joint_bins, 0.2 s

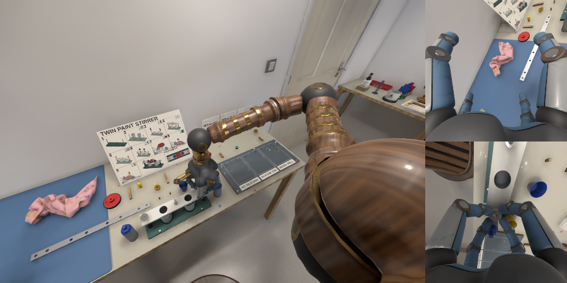R joints 55 92 -106 134 82 -77 114, 475 -194 115, -3 0 -100, 82 -57 -3, 29, tips 0 -26 176, 24 -1 178, 2 22 177, -24 -2 177. L joints 105 54 -65 116 -80 79 -119, 556 537 310, 66 -53 -54, -56 -82 12, 195, tips 0 110 179, 110 0 179, 0 -110 179, -110 0 179. Torso joints 339. Base. Camera 108 -38 769, 64 -35 -68, -48 -88 0

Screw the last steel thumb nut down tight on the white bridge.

127 134 127 128 132 134 54 36 128 128 128 128 128 128 128 128 128 128 128 128 127 129 129 128 129 128 129 255 128 128 128 128 128 128 128 128 128 128 128 128 125 128 128 128
